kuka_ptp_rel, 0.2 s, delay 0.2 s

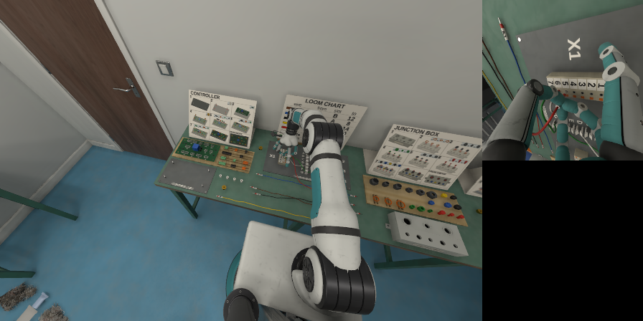R joints -9 74 53 2 74 70, 659 103 904, -36 -2 -93, 44 -89 -16, 1, tips 0 -8 132, 89 -29 145, 5 5 130, -7 9 133, -89 -29 145. Torso joints 827. Base. Camera 12 206 1760, 53 14 -83, 25 -97 0

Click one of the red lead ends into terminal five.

PTP_REL {A1 -0.06, A2 0.17, A3 -0.29, A4 0.02, A5 0.12, A6 0.05}
GRIP(0.0)
